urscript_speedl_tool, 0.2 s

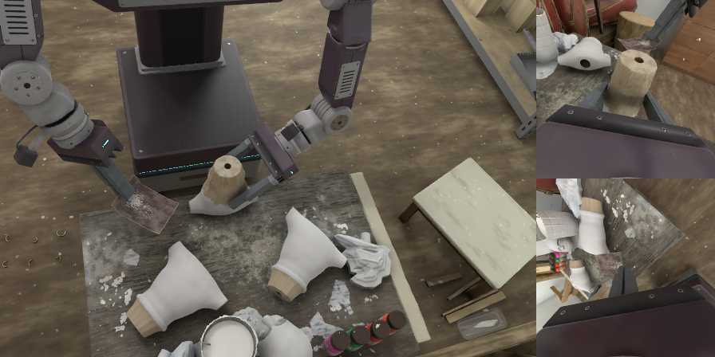R -155 755 397, 44 87 -20, -80 49 35, 2. L 31 811 451, -76 48 -45, -51 -1 86, 74. Camera 1341, 13 85 50, 99 -15 0

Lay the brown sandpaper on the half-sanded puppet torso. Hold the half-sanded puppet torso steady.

speedl(in_tool([-0.073, -0.150, -0.146, -0.01, 0.08, 0.17]), a=5) # right
rq_move(254) # right
speedl(in_tool([0.000, 0.000, 0.000, 0.00, 0.00, 0.00]), a=5) # left
rq_move(105) # left
